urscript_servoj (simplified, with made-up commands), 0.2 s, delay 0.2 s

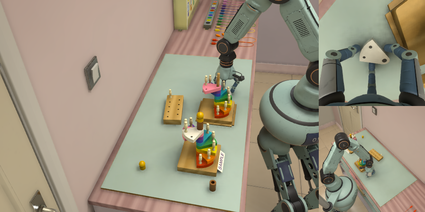R joints 138 35 126 15 28 -53, -333 -263 26, 0 0 -100, -16 -99 0, 58, tips 0 -39 147, 35 21 147, -27 15 147. Torso joints 205. Base. Camera 797 -948 978, -75 23 -62, 35 94 -7
servoj([2.4170, 0.6028, 2.1943, 0.2632, 0.4944, -0.9306])
rq_move(151)
set_thumb([0.000, -0.039, 0.147])
set_index([0.035, 0.021, 0.147])
set_middle([-0.027, 0.015, 0.147])
set_torso([0.205])
set_base([0.000, 0.000, 0.0000])

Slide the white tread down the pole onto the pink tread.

rq_move(193)
set_thumb([0.000, -0.025, 0.144])
set_index([0.021, 0.012, 0.143])
set_middle([-0.011, 0.007, 0.141])
